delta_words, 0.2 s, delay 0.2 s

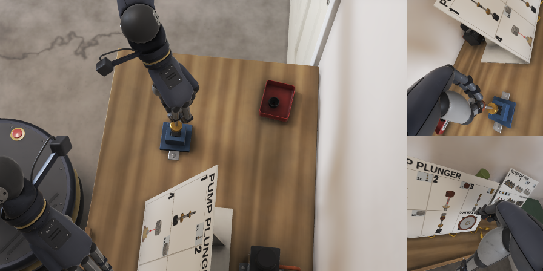R -193 1049 245, 0 100 0, 77 0 -64, 96, tips 15 -12 123, 21 106 124, 4 106 125, -13 107 122, -28 104 102. L -55 1215 582, 0 100 0, -64 0 77, 3, tips 16 -39 122, 22 -51 122, 6 -62 125, -10 -43 56, -22 -41 51. Base. Camera 1360, 1 92 40, 100 -1 0

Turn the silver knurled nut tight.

R right 1 away 1 L right 2 away 2 tipaway 0 open 9t500505500i500494501m499495500r499500500l501501501
